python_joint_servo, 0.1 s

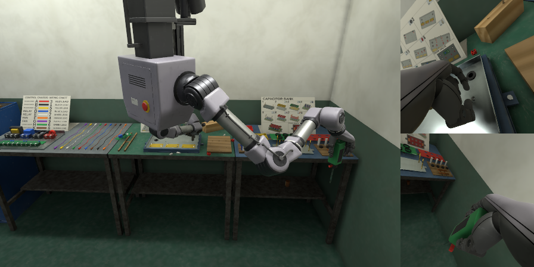R joints 20 43 94 35 -77 14, 554 -532 1063, 0 0 -100, 98 -21 0, 35, tips 16 21 124, 23 71 126, 5 71 125, -13 68 121, -32 65 109. L joints 16 7 64 -30 -62 71, 534 422 819, 3 3 -100, -49 -87 -4, 9, tips 15 -29 108, 22 -63 109, 5 -43 74, -11 -40 66, -27 -37 59. Torso joints 552. Base. Camera -552 -862 1599, 62 68 -40, 74 -68 -1
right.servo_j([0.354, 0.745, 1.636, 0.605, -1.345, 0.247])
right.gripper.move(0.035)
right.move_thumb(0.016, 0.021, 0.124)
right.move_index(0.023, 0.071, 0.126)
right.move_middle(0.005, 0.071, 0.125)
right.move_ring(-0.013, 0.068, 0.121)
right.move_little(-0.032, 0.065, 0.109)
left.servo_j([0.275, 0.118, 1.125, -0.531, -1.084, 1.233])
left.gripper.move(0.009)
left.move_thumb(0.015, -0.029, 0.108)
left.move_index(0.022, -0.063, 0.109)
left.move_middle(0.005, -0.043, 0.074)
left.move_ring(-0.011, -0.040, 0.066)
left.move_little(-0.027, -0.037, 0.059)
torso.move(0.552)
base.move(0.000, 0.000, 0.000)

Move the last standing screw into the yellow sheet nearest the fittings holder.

right.servo_j([0.357, 0.745, 1.635, 0.605, -1.347, 0.246])
right.gripper.move(0.021)
right.move_thumb(0.020, 0.065, 0.105)
right.move_index(0.021, 0.046, 0.117)
right.move_middle(0.005, 0.056, 0.121)
right.move_ring(-0.012, 0.060, 0.118)
left.servo_j([0.282, 0.115, 1.079, -0.545, -1.050, 1.256])
left.gripper.move(0.008)
left.move_index(0.022, -0.062, 0.109)
